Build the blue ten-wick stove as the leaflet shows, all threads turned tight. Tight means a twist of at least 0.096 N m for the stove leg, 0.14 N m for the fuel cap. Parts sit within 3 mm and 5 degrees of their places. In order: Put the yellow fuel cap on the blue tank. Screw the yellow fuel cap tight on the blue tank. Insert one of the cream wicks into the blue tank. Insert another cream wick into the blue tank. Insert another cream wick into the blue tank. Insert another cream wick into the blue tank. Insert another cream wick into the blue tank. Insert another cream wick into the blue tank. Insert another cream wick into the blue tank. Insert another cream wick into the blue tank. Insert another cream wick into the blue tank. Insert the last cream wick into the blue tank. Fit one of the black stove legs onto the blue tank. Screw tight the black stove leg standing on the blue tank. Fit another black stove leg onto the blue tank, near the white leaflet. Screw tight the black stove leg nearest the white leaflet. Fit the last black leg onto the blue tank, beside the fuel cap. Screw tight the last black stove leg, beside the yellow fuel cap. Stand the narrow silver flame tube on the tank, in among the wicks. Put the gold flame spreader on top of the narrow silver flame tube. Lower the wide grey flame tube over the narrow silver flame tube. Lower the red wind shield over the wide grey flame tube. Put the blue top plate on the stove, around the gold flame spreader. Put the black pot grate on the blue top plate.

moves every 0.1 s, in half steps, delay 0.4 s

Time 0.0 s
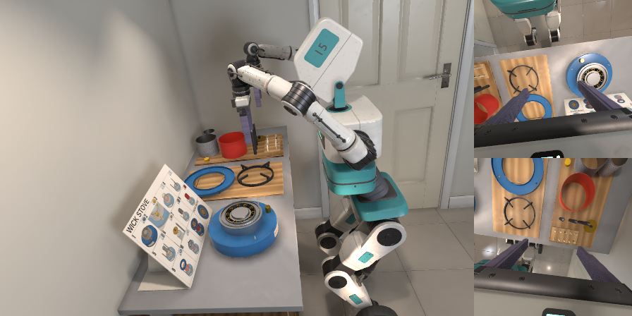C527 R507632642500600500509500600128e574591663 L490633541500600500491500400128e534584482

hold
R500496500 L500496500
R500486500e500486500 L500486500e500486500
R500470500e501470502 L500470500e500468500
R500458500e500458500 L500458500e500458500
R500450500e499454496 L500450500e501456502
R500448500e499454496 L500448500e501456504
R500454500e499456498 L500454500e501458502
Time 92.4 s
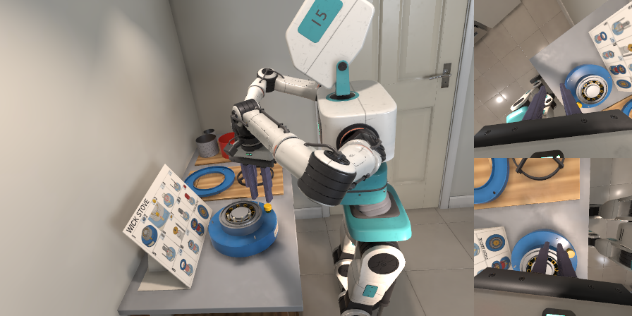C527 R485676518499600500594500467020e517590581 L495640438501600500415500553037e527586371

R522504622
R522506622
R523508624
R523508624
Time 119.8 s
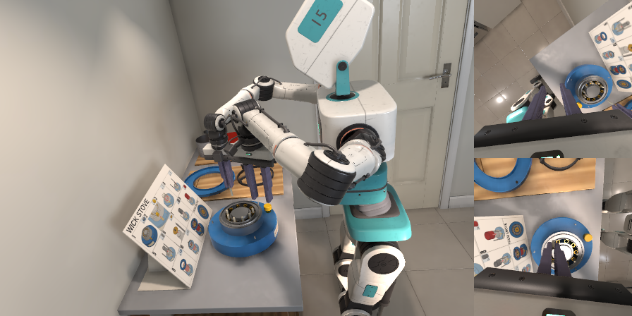C527 R463668504501600500594499466007e511594561 L495640438501600500415500553037e527586372

R499500503
hold
hold
hold
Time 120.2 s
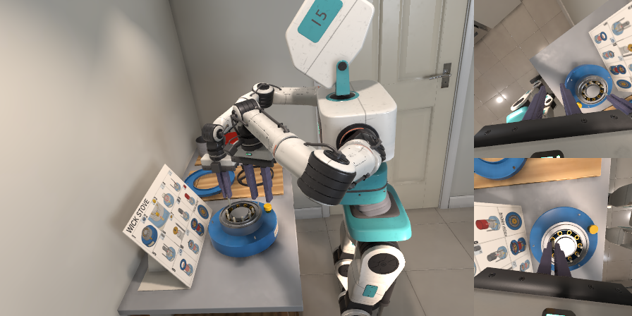C527 R461673498500600500594500466007e509598555 L495639438501600500415500553037e527586372

R500514500
R500528500
R500544500
R500552500
R500546500
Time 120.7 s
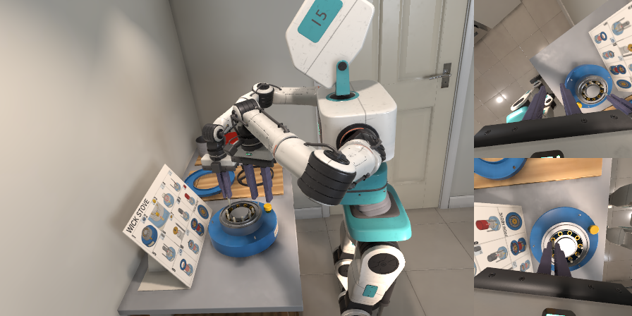C527 R461674498500600500594500466007e509598555 L495639438501600500415500553037e527586371

R500534500500500500513
R498518501
R500508500
hold
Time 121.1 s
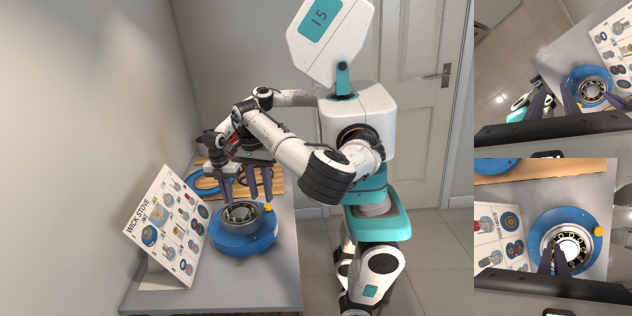C527 R461682498500600500594500466007e508602555 L495639438501600500415500553037e527586371

hold
hold
hold
hold
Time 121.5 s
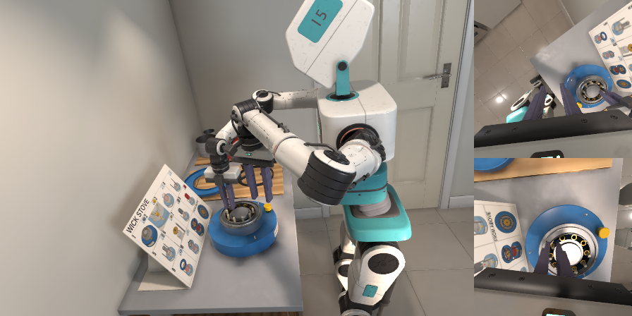C527 R461687498500600500594500466020e508605554 L495639438501600500415500553037e527586371

hold
hold
hold
hold
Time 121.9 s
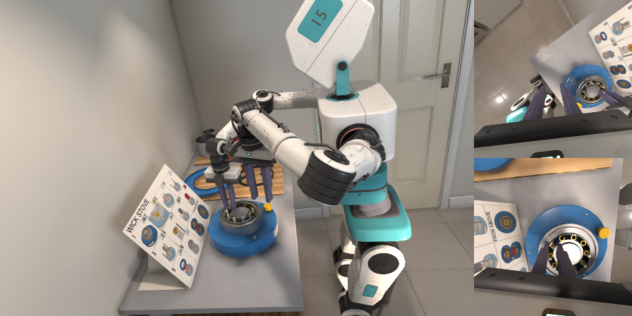C527 R461687498500600500594500466020e508605555 L495639438501600500415500553037e527586372

R500486500
R502472506
R511472530
R522478558
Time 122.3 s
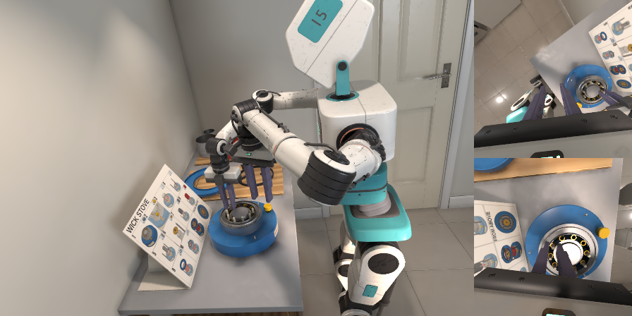C527 R461687498500600500594500466020e508605555 L495639438501600500415500553037e527586372

R531486589
R541492609500500500500
R544496616e542476612
R544498618
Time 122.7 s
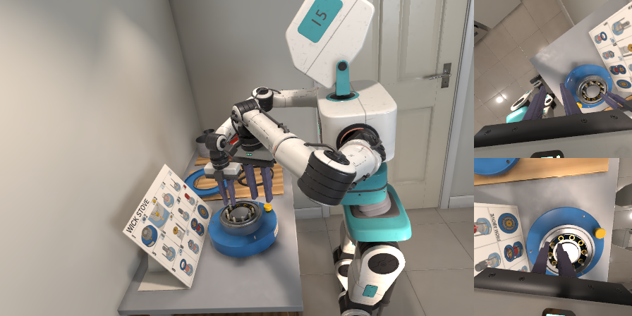C527 R462683501500600500594500466020e509602558 L495640438501600500415500553037e527586371

R544500618
R544502618
R546502617
R544502616
